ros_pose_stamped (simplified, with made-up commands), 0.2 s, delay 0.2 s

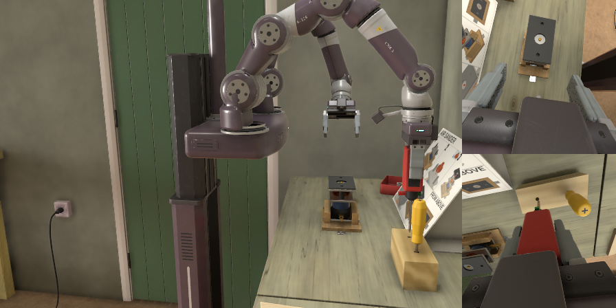R 486 -222 244, 0 -1 -100, 1 -100 1, 46. L 323 181 268, 0 -66 -75, -100 0 0, 94. Base. Camera 289 -1278 518, -23 95 -22, 97 23 -3
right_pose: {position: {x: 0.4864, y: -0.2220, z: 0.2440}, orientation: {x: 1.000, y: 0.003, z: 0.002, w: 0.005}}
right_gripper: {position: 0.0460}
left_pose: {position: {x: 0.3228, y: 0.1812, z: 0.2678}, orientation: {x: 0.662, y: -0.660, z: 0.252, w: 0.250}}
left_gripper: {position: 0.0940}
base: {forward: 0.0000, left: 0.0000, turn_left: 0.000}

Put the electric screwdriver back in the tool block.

right_pose: {position: {x: 0.4871, y: -0.2207, z: 0.2368}, orientation: {x: 1.000, y: 0.007, z: 0.001, w: -0.001}}
right_gripper: {position: 0.0361}
left_pose: {position: {x: 0.3230, y: 0.1813, z: 0.2677}, orientation: {x: 0.662, y: -0.660, z: 0.252, w: 0.250}}
base: {forward: -0.0002, left: 0.0001, turn_left: 0.000}
